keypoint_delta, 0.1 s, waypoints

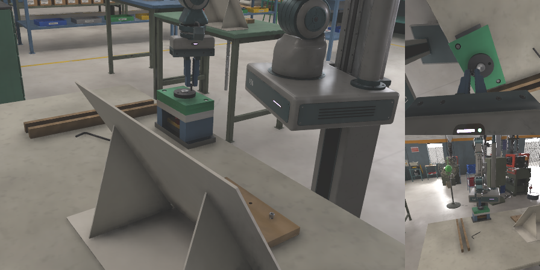R -20 322 1090, 0 100 0, -96 0 -28, 9. Base. Camera 1294, 1 40 92, 100 -3 0

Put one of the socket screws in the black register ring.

R500509500492500497508500502 B500500500
